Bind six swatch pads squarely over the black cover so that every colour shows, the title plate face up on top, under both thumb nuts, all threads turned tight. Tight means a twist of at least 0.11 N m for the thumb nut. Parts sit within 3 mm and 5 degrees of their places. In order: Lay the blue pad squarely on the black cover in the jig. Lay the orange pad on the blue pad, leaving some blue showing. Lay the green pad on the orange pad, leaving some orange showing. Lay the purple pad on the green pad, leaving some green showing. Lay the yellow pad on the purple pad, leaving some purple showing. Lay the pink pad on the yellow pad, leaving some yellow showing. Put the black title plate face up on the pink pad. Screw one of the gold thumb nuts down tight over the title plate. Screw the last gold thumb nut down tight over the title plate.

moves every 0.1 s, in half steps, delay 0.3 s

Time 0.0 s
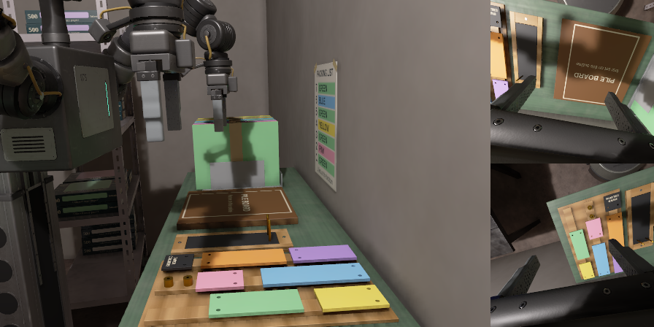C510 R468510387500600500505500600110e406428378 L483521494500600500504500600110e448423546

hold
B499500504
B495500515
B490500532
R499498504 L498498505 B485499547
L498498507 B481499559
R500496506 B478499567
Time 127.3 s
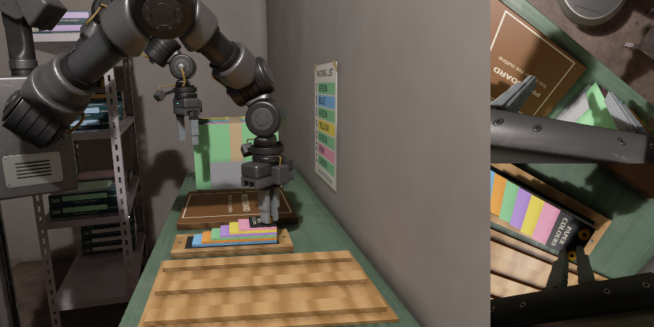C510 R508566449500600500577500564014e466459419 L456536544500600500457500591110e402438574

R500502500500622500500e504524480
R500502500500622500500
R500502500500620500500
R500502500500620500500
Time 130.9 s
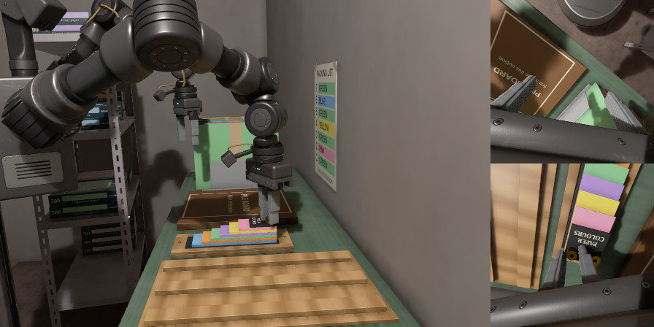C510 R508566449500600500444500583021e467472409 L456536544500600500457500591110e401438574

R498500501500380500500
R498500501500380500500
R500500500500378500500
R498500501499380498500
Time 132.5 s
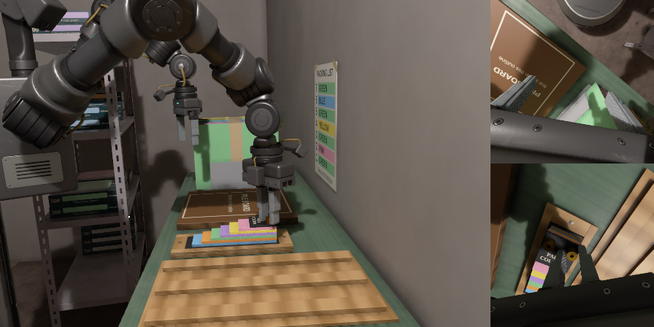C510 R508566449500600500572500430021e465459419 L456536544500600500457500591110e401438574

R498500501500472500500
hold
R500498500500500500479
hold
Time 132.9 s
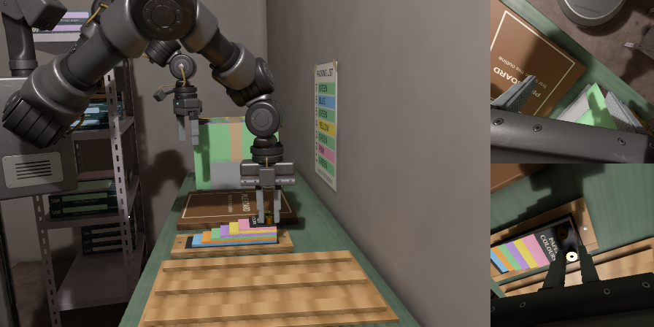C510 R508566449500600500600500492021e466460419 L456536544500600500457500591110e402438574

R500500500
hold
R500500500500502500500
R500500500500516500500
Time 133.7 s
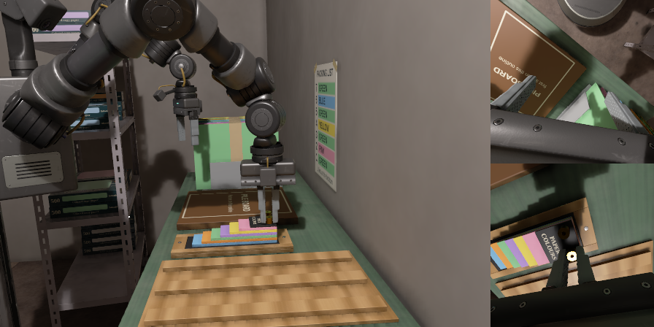C510 R508566449500600500600500490014e466460419 L456536544500600500457500591110e401438574

R498500501500620500500
R500500500500620500500
R500500500500620500500
R501500502500622500500
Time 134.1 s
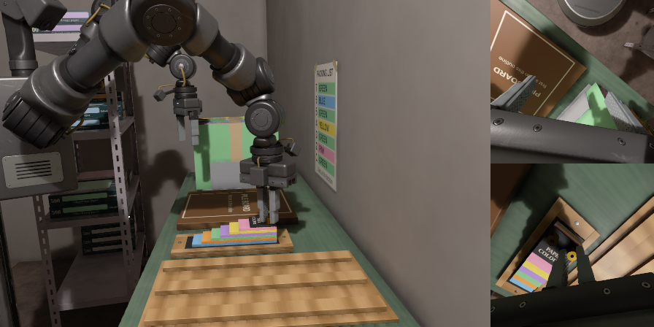C510 R508566449500600500576500435014e466462416 L456536544500600500457500591110e401438574

R501500502500620500500
R501500502500620500500
R500500500500620500500e504522486
R500500500500620500500
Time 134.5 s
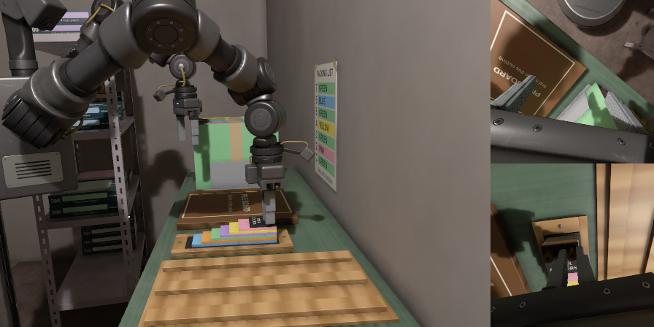C510 R507566449500600500502500400014e466466413 L456536544500600500457500591110e402438574

R500500500500620500500
R501500502500620500500
R501500502500622500500
R501500502500620500500
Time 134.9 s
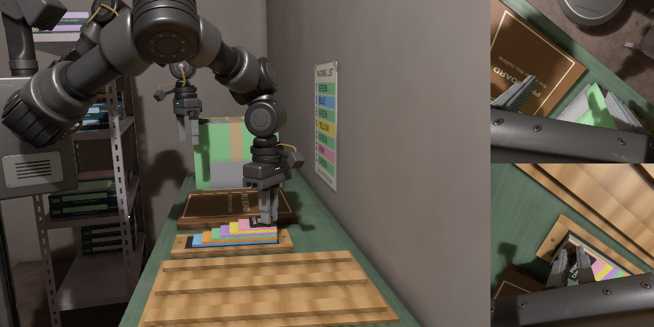C510 R508566449500600500427500432014e467469411 L456536544500600500457500591110e402438574

R500500500500620500500e504520492
R500500500500622500500
R500500500500622500500e499502498
R500500500500616500500
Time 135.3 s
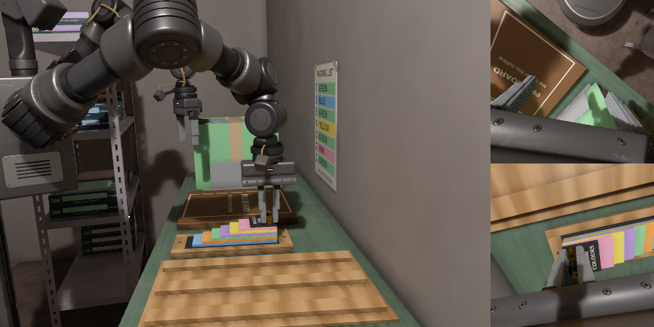C510 R508566449500600500400500507014e467472410 L456536544500600500457500591110e402438574

R498500501500606500500
R498500501500580500500
R500500500500552500500
R500500500500526500500
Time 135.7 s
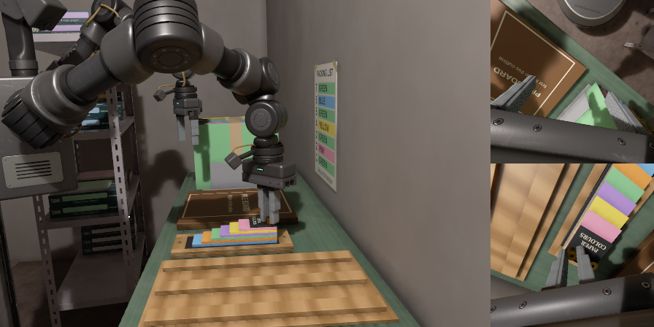C510 R508566449500600500438500578015e468473409 L456536544500600500457500591110e401438574

hold
hold
hold
R498500501500518500500
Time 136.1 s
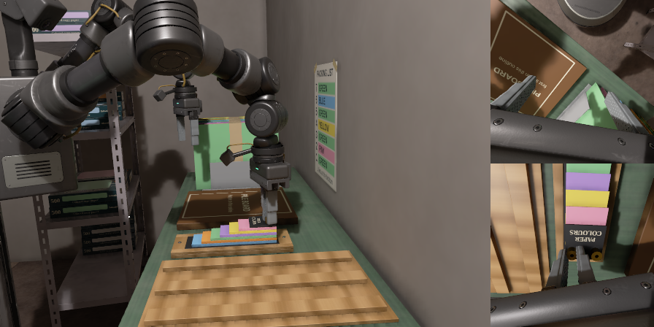C510 R508566449500600500474500597015e468474409 L456536544500600500457500591110e401438574

R498500501500534500500
R500500500500538500500
R501500502500532500500
R500500500500520500500
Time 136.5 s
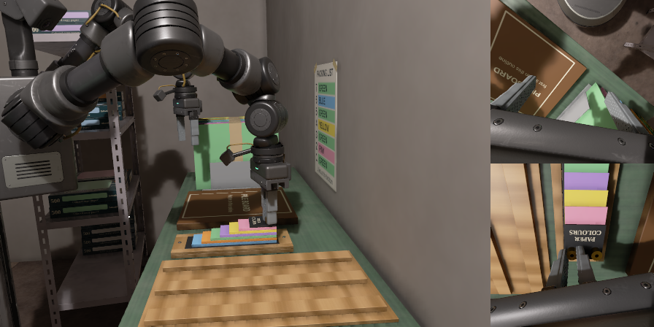C510 R508566449500600500478500598015e468474409 L456536544500600500457500591110e401438574

R500500500500510500500
hold
hold
R500500500500500500512
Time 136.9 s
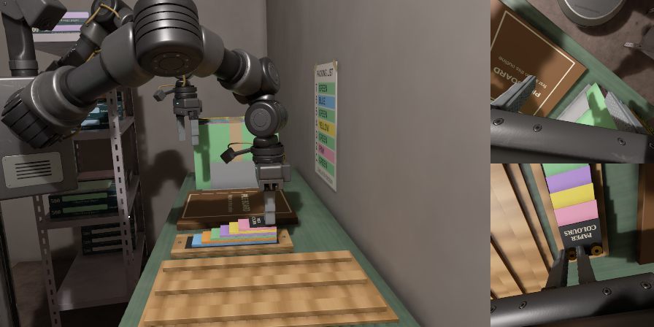C510 R508566449500600500499500600015e468475408 L456536544500600500457500591110e401438574

hold
hold
hold
R500498500
R498486501
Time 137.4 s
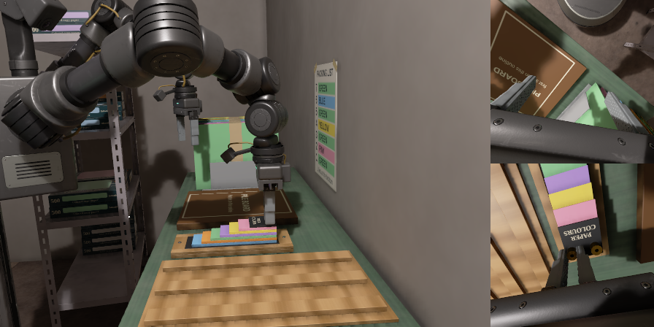C510 R508566449500600500501500600017e468475408 L456536544500600500457500591110e401438574

R499470503
R497442503e483454506
R491418503500498500533e474436509
R475400508500496500500e463430504
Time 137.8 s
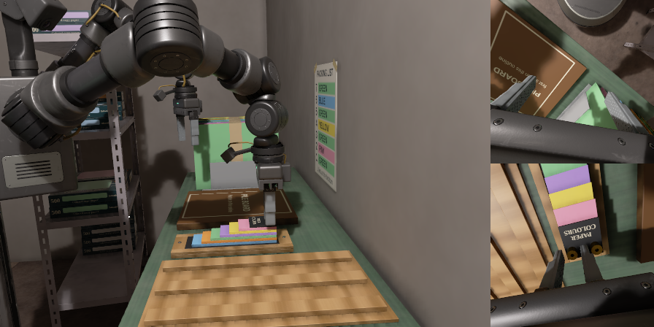C510 R508566449500600500501500600027e468474408 L456536544500600500457500591110e401438574

R458400514500496500500e457428504
R448412520500496500500e456434500
R443426520498496501500
R453450516e468462500
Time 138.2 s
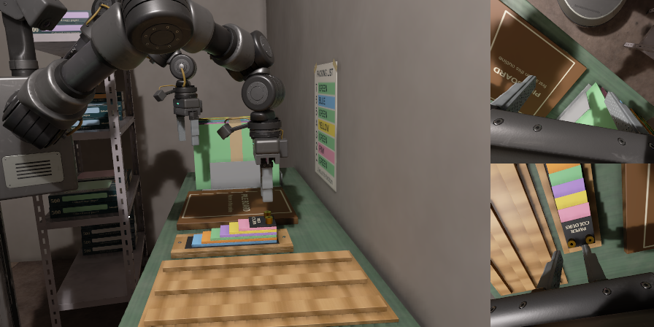C510 R506551450500600500499500600039e463464409 L456536544500600500457500591110e402438574

R470468512e474466505
R486486507e485478505
hold
hold
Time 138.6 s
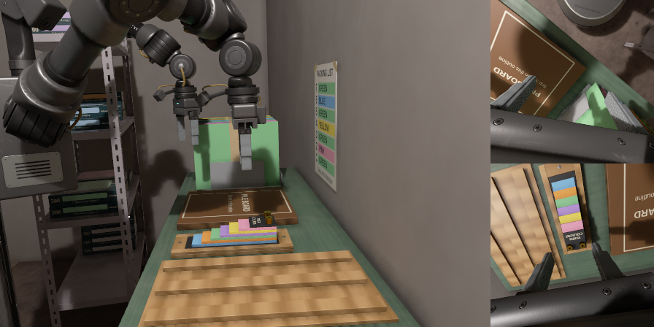C510 R496536454500600500497501600060e455453409 L456536544500600500457500591110e402438574

hold
R500500500
hold
hold
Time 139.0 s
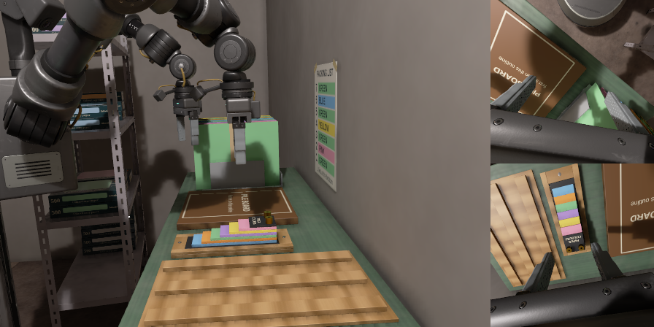C510 R494534454500600499497501600060e453450410 L456536544500600500457500591110e402438574

hold
hold
hold
hold
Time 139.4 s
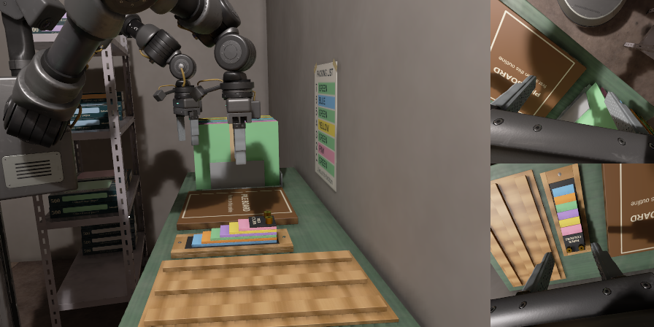C510 R494534454500600499497501600060e453450410 L456536544500600500457500591110e402438574

hold
hold
hold
hold
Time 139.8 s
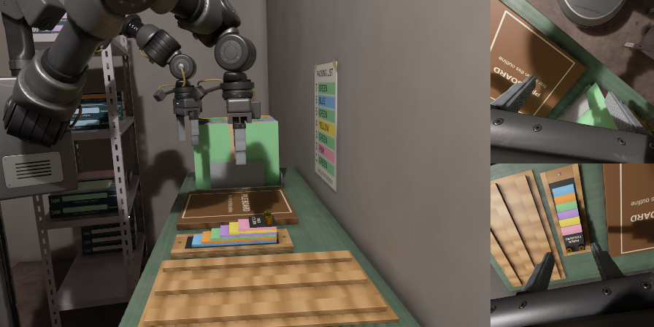C510 R494534454500600499497501600060e453450410 L456536544500600500457500591110e402438574

done
